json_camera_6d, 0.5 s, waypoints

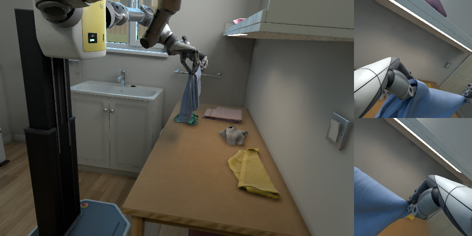R 73 -215 1097, 23 93 28, 95 -14 -29, 0, tips 17 38 133, 24 51 135, 6 51 136, -11 51 132. L 129 -282 1314, -8 76 -65, -100 -9 2, 1, tips 16 -36 135, 25 -53 135, 4 -54 136, -11 -53 131. Base. Camera 1363, 8 -94 -33
{"right": {"position": [0.073, -0.215, 1.097], "rotation": [0.233, -0.332, 0.914, 0.945, -0.143, -0.293], "gripper": 0.000, "thumb": [0.017, 0.038, 0.133], "index": [0.024, 0.051, 0.135], "middle": [0.006, 0.051, 0.136], "ring": [-0.011, 0.051, 0.132]}, "left": {"position": [0.129, -0.282, 1.314], "rotation": [0.041, -0.648, -0.760, -0.996, -0.086, 0.020], "gripper": 0.001, "thumb": [0.016, -0.036, 0.135], "index": [0.025, -0.053, 0.135], "middle": [0.004, -0.054, 0.136], "ring": [-0.011, -0.053, 0.131]}, "base": [0.000, 0.000, 0.000]}

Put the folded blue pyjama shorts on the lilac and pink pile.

{"right": {"position": [0.073, -0.215, 1.097], "rotation": [0.233, -0.332, 0.914, 0.945, -0.143, -0.293], "gripper": 0.000, "thumb": [0.020, 0.068, 0.120], "index": [0.020, 0.033, 0.126], "middle": [0.006, 0.042, 0.129], "ring": [-0.011, 0.051, 0.132]}, "left": {"position": [0.129, -0.283, 1.314], "rotation": [0.042, -0.647, -0.761, -0.996, -0.088, 0.020], "gripper": 0.000, "thumb": [0.021, -0.075, 0.118], "index": [0.019, -0.033, 0.126], "middle": [0.006, -0.043, 0.130], "ring": [-0.011, -0.052, 0.131]}, "base": [0.026, 0.131, 0.003]}
